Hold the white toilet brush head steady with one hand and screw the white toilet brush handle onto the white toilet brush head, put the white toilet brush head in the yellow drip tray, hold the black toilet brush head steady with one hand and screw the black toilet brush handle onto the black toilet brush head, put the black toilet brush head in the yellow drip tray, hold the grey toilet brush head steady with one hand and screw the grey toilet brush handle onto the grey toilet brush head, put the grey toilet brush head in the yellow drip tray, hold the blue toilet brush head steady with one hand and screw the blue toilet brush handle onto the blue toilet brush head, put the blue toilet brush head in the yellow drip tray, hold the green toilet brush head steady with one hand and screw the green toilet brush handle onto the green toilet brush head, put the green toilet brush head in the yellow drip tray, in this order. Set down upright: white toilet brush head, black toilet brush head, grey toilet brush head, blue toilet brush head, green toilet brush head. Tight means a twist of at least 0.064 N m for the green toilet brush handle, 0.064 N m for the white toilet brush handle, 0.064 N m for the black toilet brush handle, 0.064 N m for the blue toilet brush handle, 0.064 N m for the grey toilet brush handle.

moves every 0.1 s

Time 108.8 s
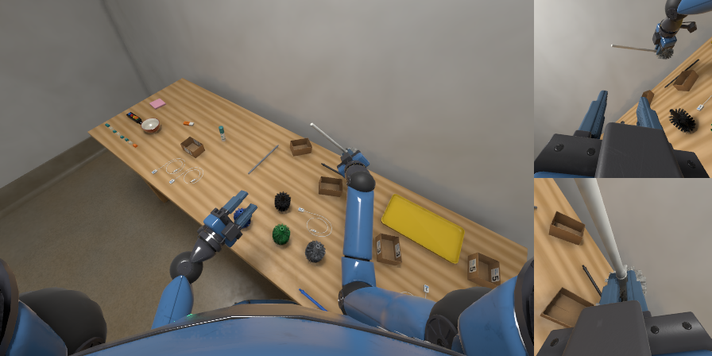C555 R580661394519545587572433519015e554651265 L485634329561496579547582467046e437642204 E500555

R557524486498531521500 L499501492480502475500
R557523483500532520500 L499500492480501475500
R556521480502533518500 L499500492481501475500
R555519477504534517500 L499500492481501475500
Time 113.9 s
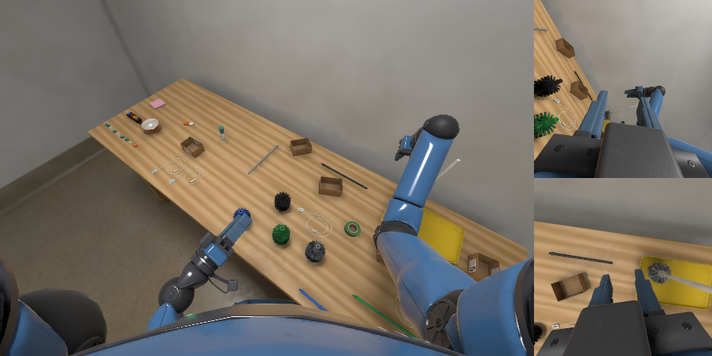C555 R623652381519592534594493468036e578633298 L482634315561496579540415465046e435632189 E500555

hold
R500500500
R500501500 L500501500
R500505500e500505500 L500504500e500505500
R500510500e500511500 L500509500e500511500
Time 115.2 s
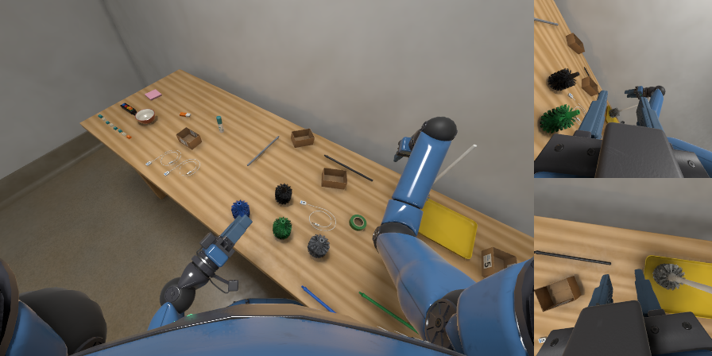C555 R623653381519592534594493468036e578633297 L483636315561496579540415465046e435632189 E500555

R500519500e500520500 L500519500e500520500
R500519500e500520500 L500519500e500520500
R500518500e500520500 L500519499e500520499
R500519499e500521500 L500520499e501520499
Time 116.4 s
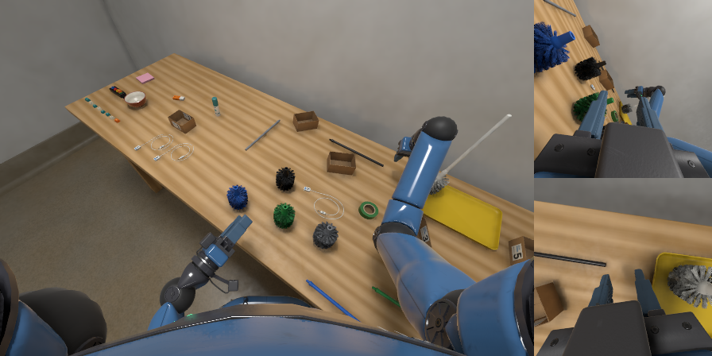C555 R623653381519592534594493468036e578633298 L483636315561496579540415465046e435632189 E500555

R500520500e500520500 L500519500e501520500
R500519500e500520500 L500518500e500520500
R500516500e500519501 L500516499e500520499
R500510500e501516502 L500511499e500516499
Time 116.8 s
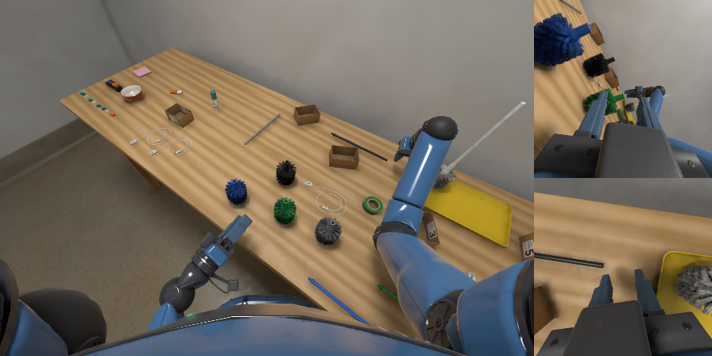C555 R623653381519592534594493468036e578634298 L483635315561496579540415465046e435633189 E500555

R500505500e500508501 L500506500e500509500
L500502500
hold
hold
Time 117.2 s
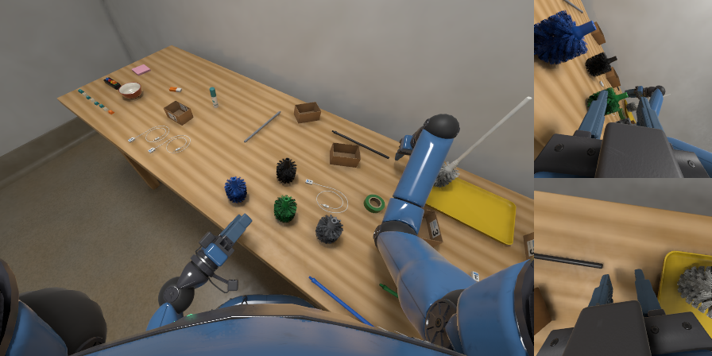C555 R623651381519592534594493468036e578633298 L483634315561496579540415465046e435632189 E500555

hold
R498500502500497500500 L503498503503502504500
R495499505500493501500 L508494508507503509500
R492498509499488503500 L513490515512505516500
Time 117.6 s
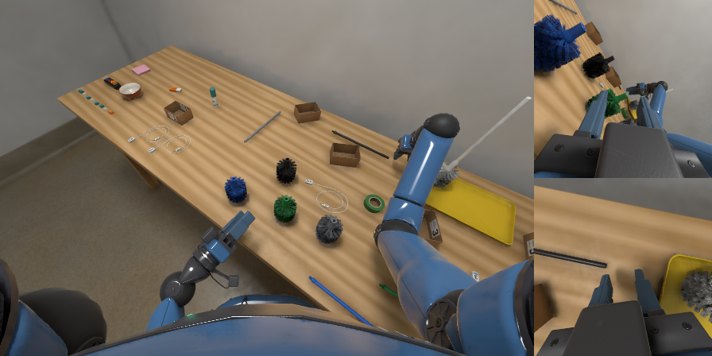C555 R621651383515592535597494475036e578632299 L485632317564497576547423457046e435634192 E500555

R489496512499482504500 L517488522517507523500
R485493516501476506500 L516486530520506530500
R483490518502472507500 L513485536522504535500
R481490517504470506500 L504484541521500536500
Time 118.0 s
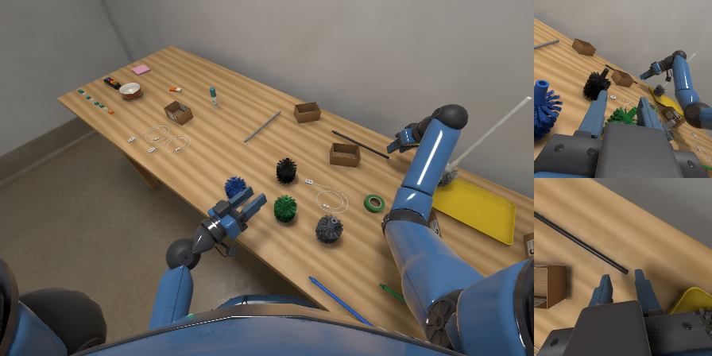C555 R616648389496593538600501507036e582627303 L491627329570504571567462436046e437646211 E500555

R480493516505470506500 L498484544518496535500
R481498515507470507500 L497490542511495530500
R482502515510471507500 L501499537503496524500
R482507513512473507500 L512514531493497517500
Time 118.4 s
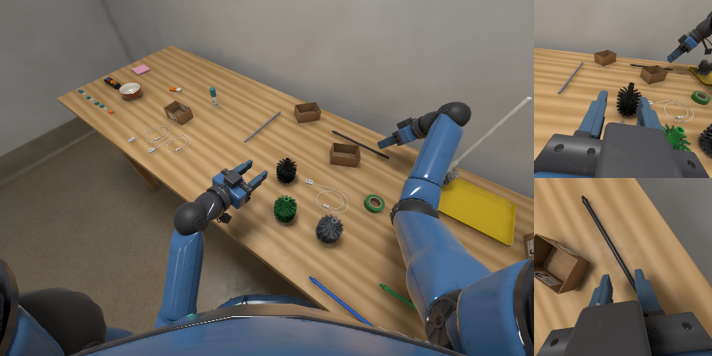C555 R606648397466585540582507557036e587621307 L492623349559525577577509437046e441653236 E500555

R483509512513476507500 L523526524485498512500
R486508509513481506500 L527528517482497508500
R489505507511486505500 L526526511482497506500
R493502505508491504500 L520519505487498504500
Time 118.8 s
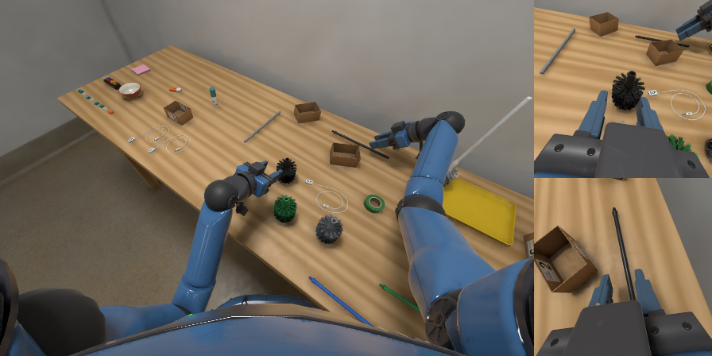C555 R600651401447574542563501577036e589618308 L503635356552550569579502439046e446653255 E500555

R496501502505495502500 L511510502492498503500
R498501500502498501500 L505504501
L501501500499500500500
hold
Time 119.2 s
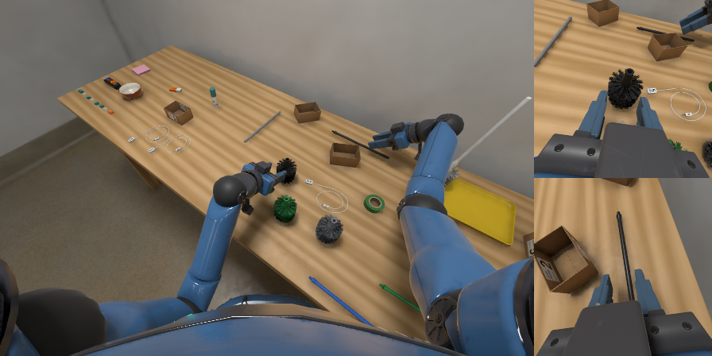C555 R599651401445572542561500579036e590617309 L505637357550554567580500440046e449652259 E500555

hold
R501503500 L504500503
R502506501 L509501508
R503510503 L513502513
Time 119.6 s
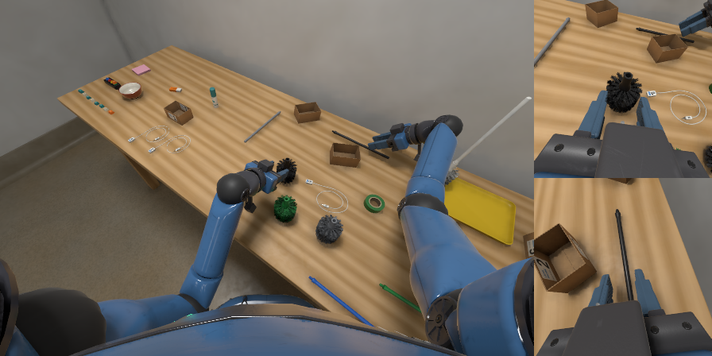C555 R600653402445572542561500579036e590617309 L508638359550554567580500440046e450652260 E500555

R503514503 L515504516
R501514503 L514504515
R499511502 L511503512
R498507501 L507502509
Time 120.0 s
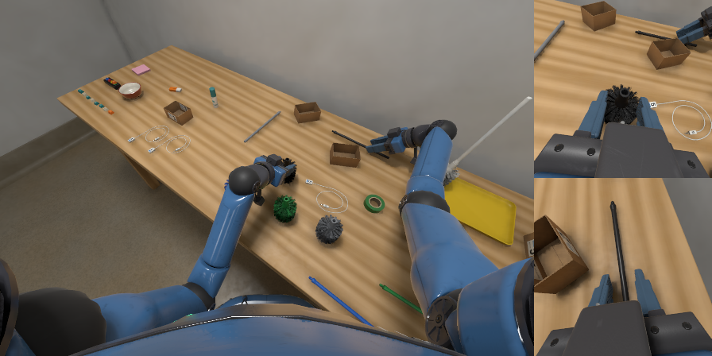C555 R600659403445572542561500579036e590615310 L513639366550554567580500440046e453651266 E500555

R498505500 L504502506
L502500503
hold
hold
R500500500500500500464 L500500499500500500460
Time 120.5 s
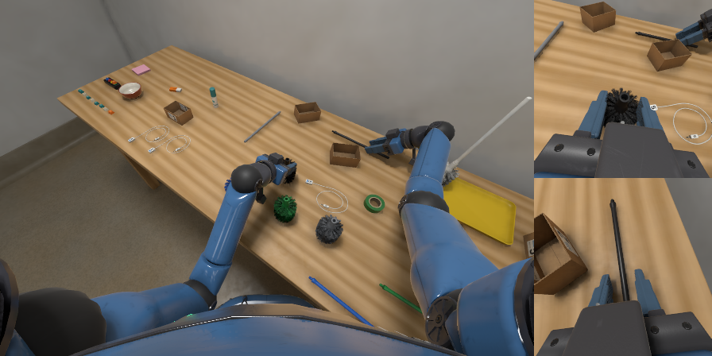C555 R600660403445572542561500579036e590615310 L514640367550554567580500440046e454650267 E500555

L500500499500500500460
R500499500 L500500500500500500460
L499500500500500500460
L499499500500500500473
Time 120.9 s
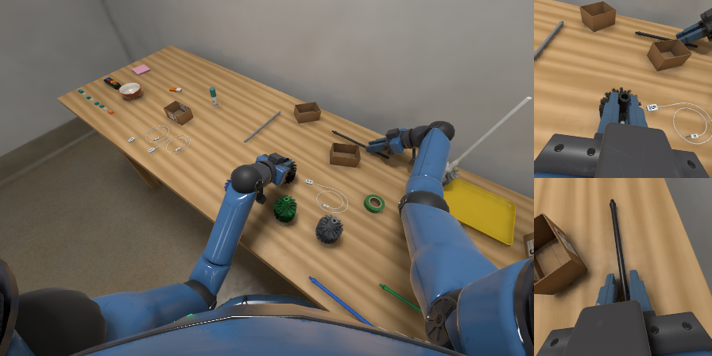C555 R600660403445572542561500579014e590615310 L514640367550554567580500440015e454650267 E500555

hold
hold
L500500500
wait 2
R500494500 L500497500
R500487500 L500495500
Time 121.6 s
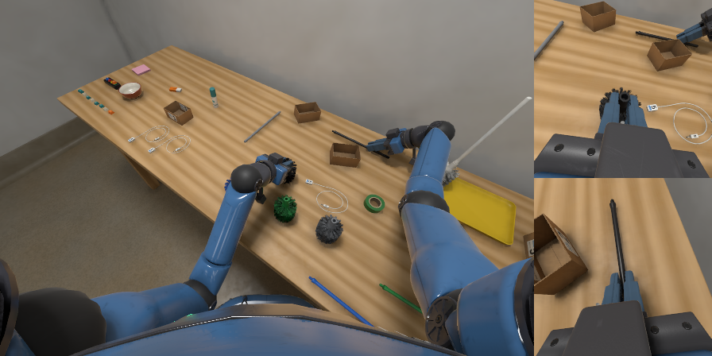C555 R600659403445572542561500579009e590615310 L514639367550554567580500440015e454650267 E500555

R500477501501500499500 L500491499
R501466503503500498500 L500487499
R503456505507500496500 L500484500
R504449507510500494500 L500483500
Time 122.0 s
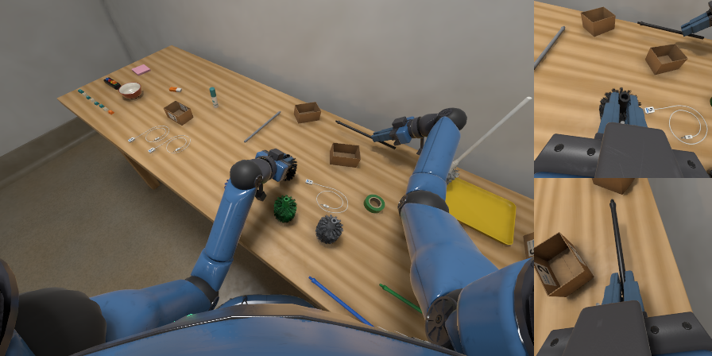C555 R601644405448572547561493579009e590616310 L514634367550554567580500440015e455650270 E500555

R504445507513500492500 L500484500
R504443507516499491500 L500485500
R502442504517499490500 L500489500
R500441500517500490500 L500493499
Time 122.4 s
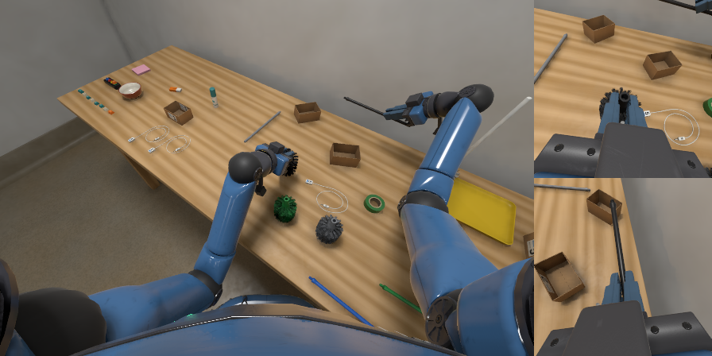C555 R602622407456567560559471576009e590616310 L514628367550554567580500440015e457648274 E500555

R497447497515500492500
R496456495513500493500
R497470496509500495500 L500499500
R498483497505500497500
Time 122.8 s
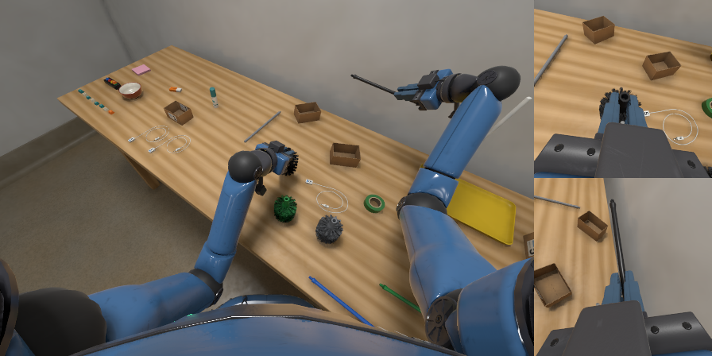C555 R601600406465557574553447566009e589617310 L514627367550554567580500440015e457648274 E500555

R499492499
hold
R500499500
hold
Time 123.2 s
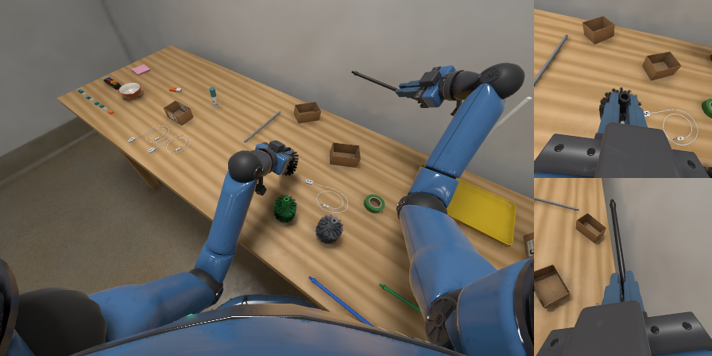C555 R601598405465556575553445565009e589617309 L514627367550554567580500440015e457648274 E500555

hold
hold
R500498499 L500498500
R500494499e500495499 L500494500e500494500
R500487500e500488499 L499487500e500487500
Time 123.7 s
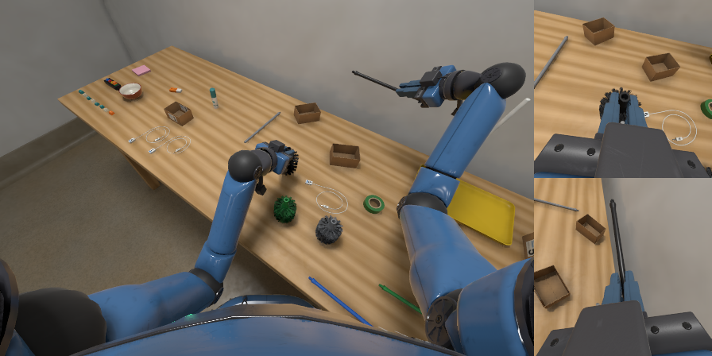C555 R601597405465556575553446565009e589617309 L514627367550554567580500440015e457649274 E500555

R500481500e500482500 L499481499e500482500
R499476499e501479501 L500476499e501479502
R500475499e501478501 L500475499e502478503
R500478500e501479500 L500478500e501480501
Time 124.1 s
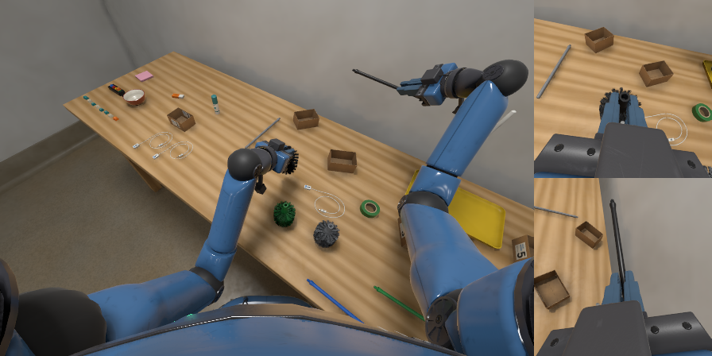C555 R601596405466556575553445565009e590617310 L514625367550554567580500440015e458649275 E500555

R500481500e500481500 L500481500e500480500
R500481500e500481499 L500481500e500480500
R500480500e500481499 L500480500e500480500
R500479499e500480500 L500479499e500480500
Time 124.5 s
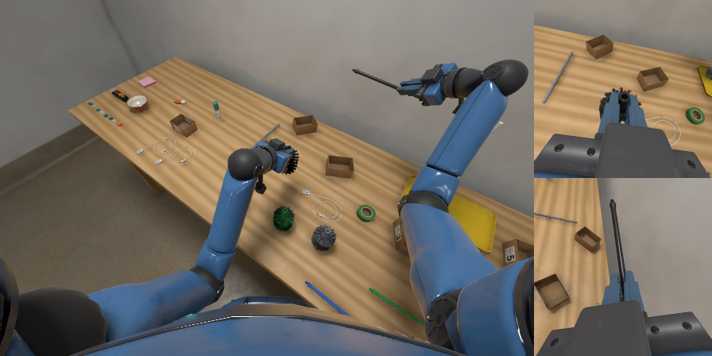C555 R601596405465556575553446565009e590617310 L514625367550555567580500440015e458649275 E500555

R500480499e500481499 L500480499e500480500
R500481500e500481499 L500481500e500480500
R500480500e500481500 L499481500e500480500
R499480500e500481500 L499481500e500481500
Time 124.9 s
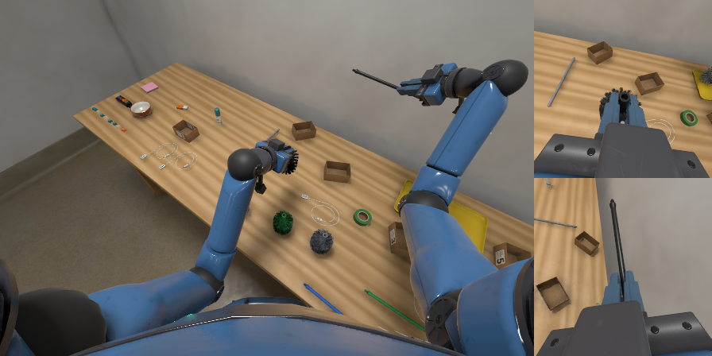C555 R601596405465556575553446565009e590617310 L514625367550555567580500440015e458649275 E500555

R499481499e500482499 L500481499e500481500
R500482499e500482499 L500481499e500481500
R500484500e499483498 L500484500e499482498
R500490500e499488498 L500490500e498485497
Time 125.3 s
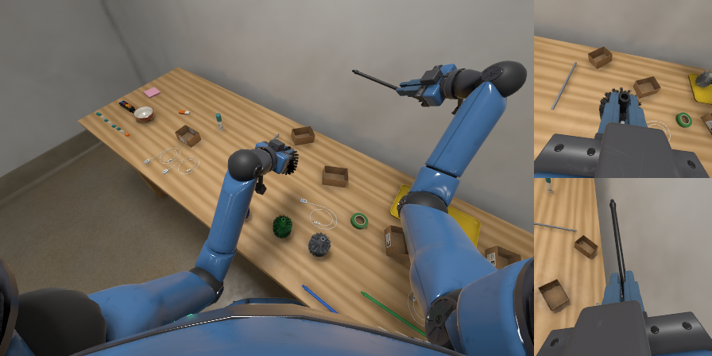C555 R601597405465556575553445565009e590617310 L514626367550554567580500440015e458649275 E500555

hold
R500499500501500500500
hold
hold
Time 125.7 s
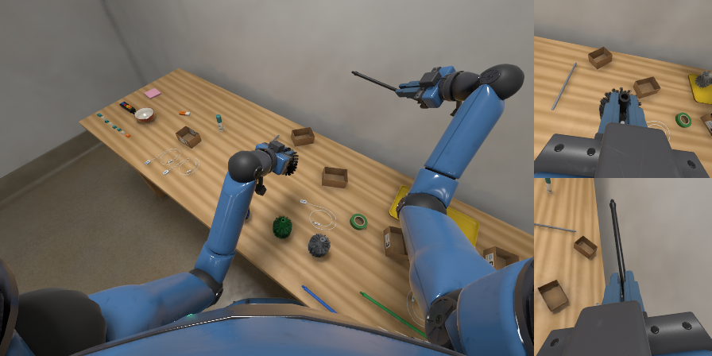C555 R601598405465556575553445565009e589617309 L514627367550554567580500440015e457648274 E500555

hold
B500499499
B501497491
B502493479
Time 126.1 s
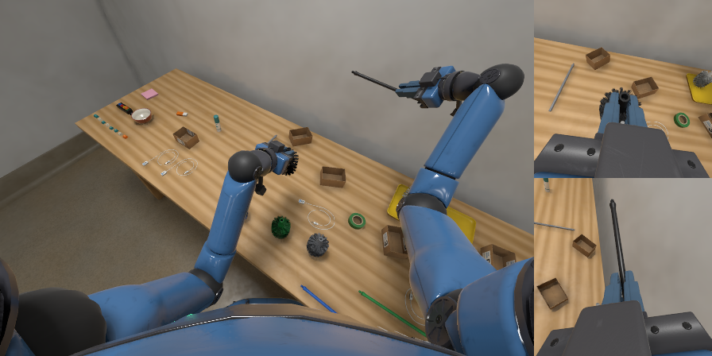C555 R601597405466556575553445565009e589617310 L515627367551554567580500440015e457648274 E500555

B502488467
B503484456
B504481446
B504478438
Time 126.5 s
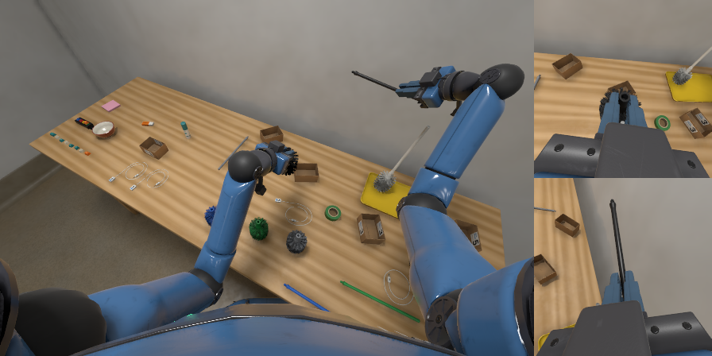C555 R601598405466556575553445565009e586617311 L514627367550554567580500440015e455648272 E500555

B504475432
B505474428
B505474427
B504474427
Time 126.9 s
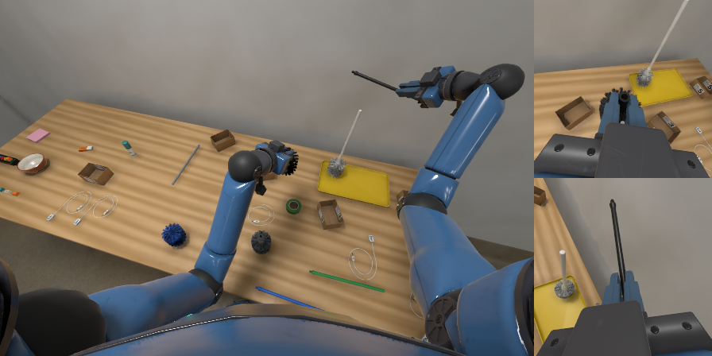C555 R601598405465556575553445565009e585617311 L514627367550555567580500440015e454648272 E500555

B504475430
B504477435
B504480442
B503483452
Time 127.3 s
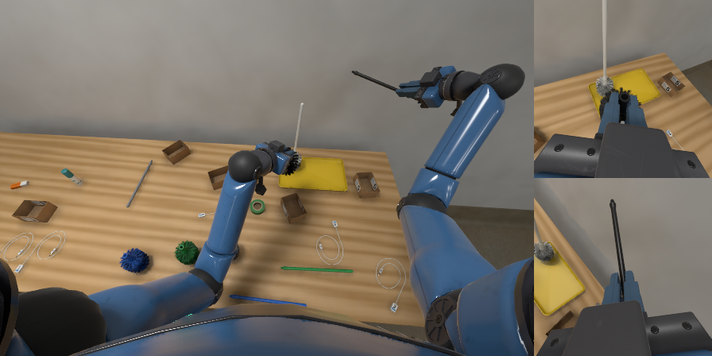C555 R601598405465556575553445565009e586617311 L514627367550555567580500440015e455648273 E500555

B503487463
B502491474
B501496487
hold
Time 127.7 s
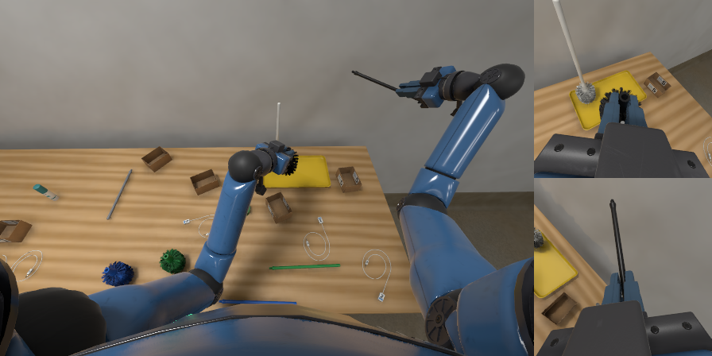C555 R601598405465556575553445565009e588617309 L514627367550555567580500440015e456648274 E500555

hold
hold
hold
hold
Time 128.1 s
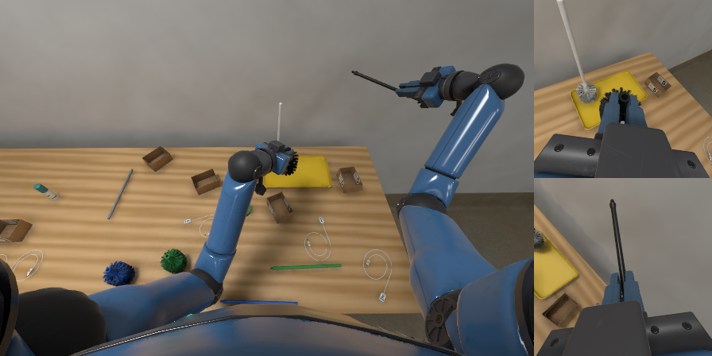C555 R601598405466556575553445565009e590617309 L514627367550554567580500440015e458648274 E500555

hold
hold
hold
R498499499
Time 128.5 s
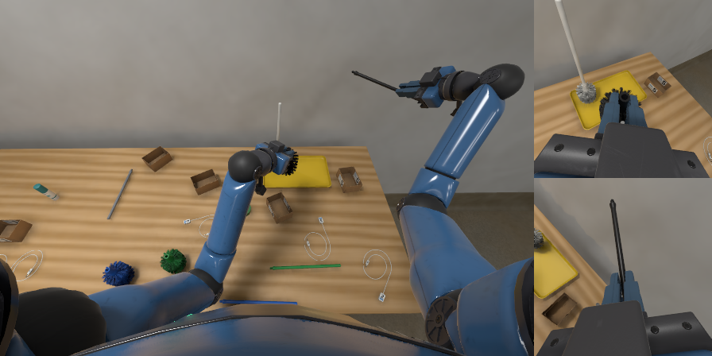C555 R601598405465556575553445565009e589617309 L514627367550554567580500440015e457648274 E500555

R493502497499500501500 L498500501503502502500
R486505495498500503500 L496500503507504504500
R474509491497501506500 L492500505512506507500
R462513485495501508500 L488500507517508510500
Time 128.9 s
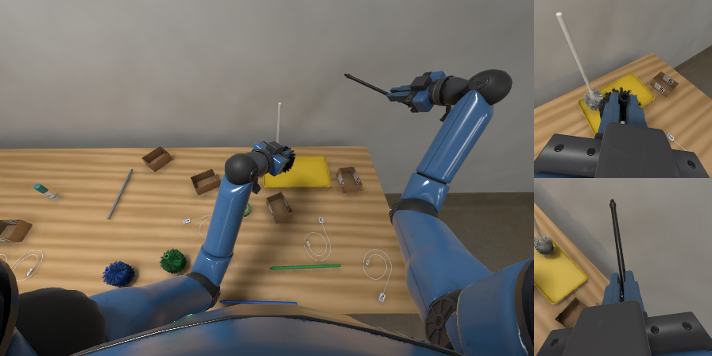C555 R592601402463556574557451566009e586620308 L512627369551549571575516435015e455649272 E500555

R454516479493500510500 L483499508523509514500
R450517475492500511500 L479499510527509517500
R450517472491501511500 L479498513528508519500
R451516469491501510500 L480498517528506520500
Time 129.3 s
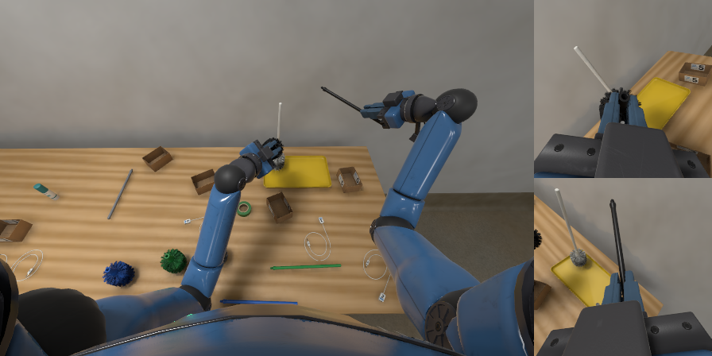C555 R571608391455558567565469570009e576631302 L503627374550532581556559442015e451651265 E500555

R453515467491501510500 L481498525528504521500
R454515466490502510500 L481499533527502522500
R454516467489502511500 L481500540526499523500
R452517469487502512500 L480500543524497523500
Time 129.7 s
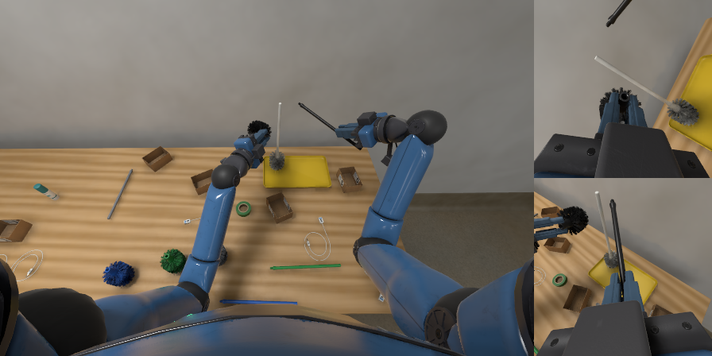C555 R550616376448561560571491570009e566640292 L494627390543513589528592473015e449651266 E500555

R450518472484502512500 L478500540522495522500
R450519476483503513500 L478501535519494520500
R451519478482504512500 L481501527514494516500
R455517481483504510500 L486500518510495511500
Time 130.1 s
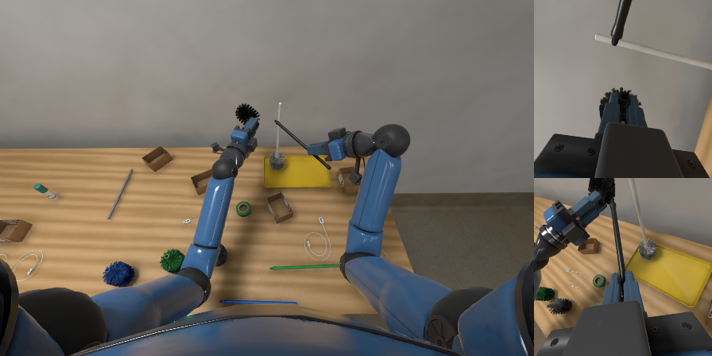C555 R528624365440565547573522564009e557645285 L486627404534500594502600499015e449649273 E500555

R463512489487503508500 L492500509506497507500
R470507498491502505500 L497499503
R478503507
R485500513499500501500
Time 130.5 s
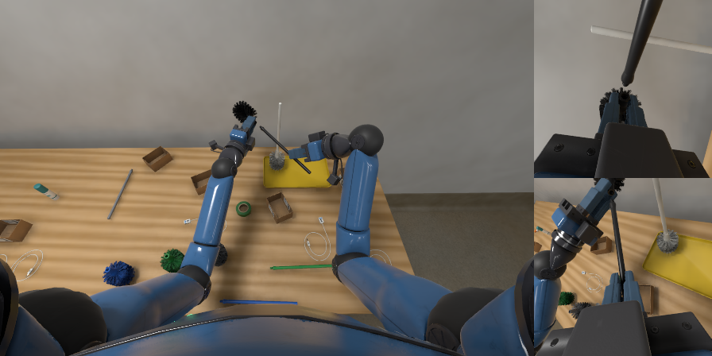C555 R517627365437566541573533559009e552645285 L484627406532498595498600502015e449649275 E500555

R491499511
R495499507
hold
hold
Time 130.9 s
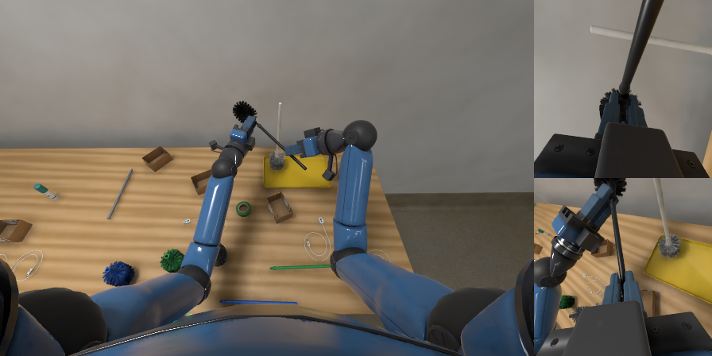C555 R514627368437566541573534559009e551644287 L484627406532498595498600502015e449649274 E500555

hold
hold
R499501502499500500500
R498502503
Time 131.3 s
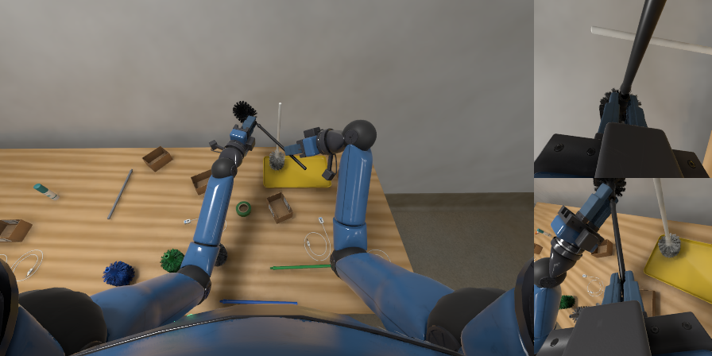C555 R514627369437566541573534559009e551644288 L484627406532498595498600502015e449649275 E500555

R498501503
R498500502
R498499502
R498499502
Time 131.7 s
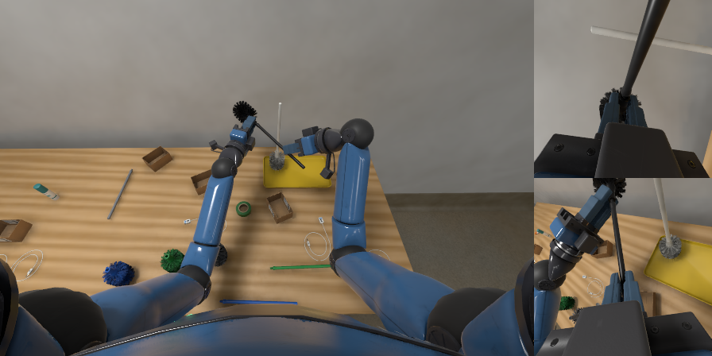C555 R512627370437566540573534559009e551644288 L484627406532498595498600502015e449649275 E500555

R498500503
R498500503499499500500
R499500501496499505500
R500500501492500510500
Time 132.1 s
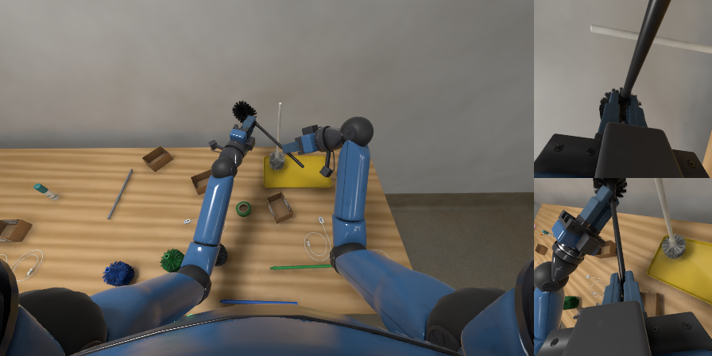C555 R512627371434565538571538558009e551643290 L484627406532499595498600502015e449649275 E500555

R500500501488500515500
R500500501485500519500
R500500501485499520500
R500500501485499520500
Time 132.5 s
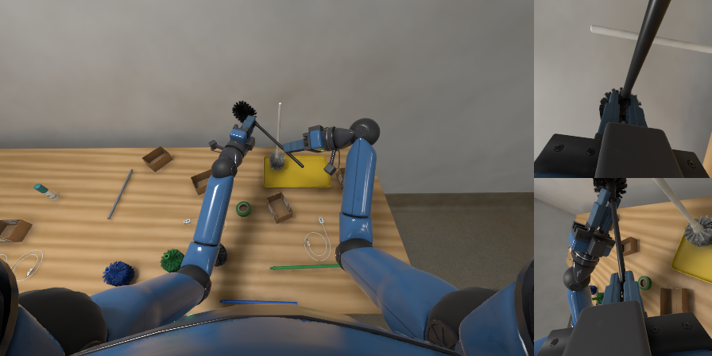C555 R512628371416550523554570546009e555642291 L484627406532498595498600502015e449649275 E500555

R500500501484500520500
R500500501484500520500
R500500500485500520500
R500501500485500520500
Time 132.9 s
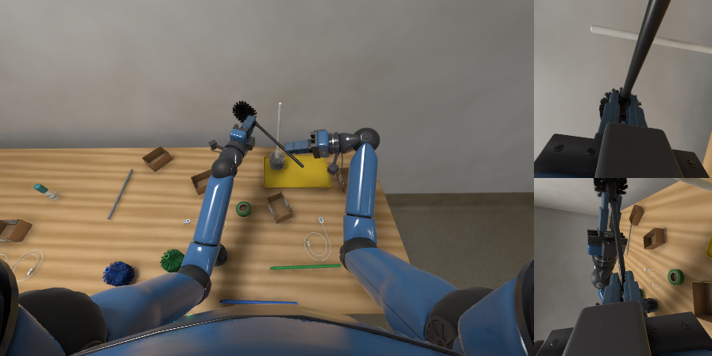C555 R512628371405529514532590529009e557642291 L484627406532498595498600502015e449649275 E500555

R500501501484500520500
R499501501484500520500
R499500500485499520500
R499500500485499520500
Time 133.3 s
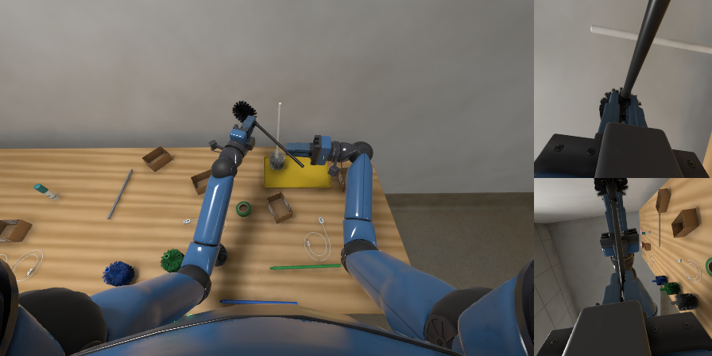C555 R512628372400497508497600503009e558643289 L484627406532498595498600502015e449649275 E500555

R499501500484500519500
R499501500484500519500
R499501500485499520500
R499500500485499520500
